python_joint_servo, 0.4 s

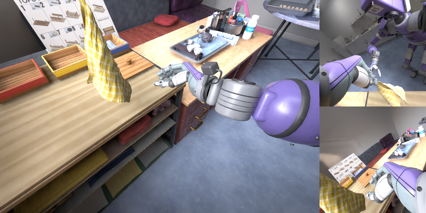R joints 98 52 -79 129 12 -44 140, 532 -1 166, 23 88 -42, 97 -25 0, 25, tips 15 27 124, 21 66 125, 4 67 126, -12 67 121. L joints 140 30 -65 49 125 -116 -68, 543 169 377, -3 -8 -100, 35 93 -8, 0, tips 11 -54 120, 20 -38 121, 2 -51 128, -12 -47 122. Torso joints 298. Base. Head 0 50. Camera 197 0 435, 64 0 -77, 0 -100 0
right.servo_j([1.715, 0.914, -1.381, 2.250, 0.216, -0.769, 2.436])
right.gripper.move(0.025)
right.move_thumb(0.015, 0.027, 0.124)
right.move_index(0.021, 0.066, 0.125)
right.move_middle(0.004, 0.067, 0.126)
right.move_ring(-0.012, 0.067, 0.121)
left.servo_j([2.443, 0.521, -1.137, 0.848, 2.189, -2.016, -1.190])
left.gripper.move(0.000)
left.move_thumb(0.011, -0.054, 0.120)
left.move_index(0.020, -0.038, 0.121)
left.move_middle(0.002, -0.051, 0.128)
left.move_ring(-0.012, -0.047, 0.122)
torso.move(0.298)
base.move(0.000, 0.000, 0.000)
head.move(0.002, 0.872)

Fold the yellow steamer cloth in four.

right.move_thumb(0.015, 0.026, 0.124)
left.move_thumb(0.020, -0.082, 0.101)
left.move_index(0.018, -0.025, 0.112)
left.move_middle(0.006, -0.035, 0.118)
head.move(0.001, 0.872)
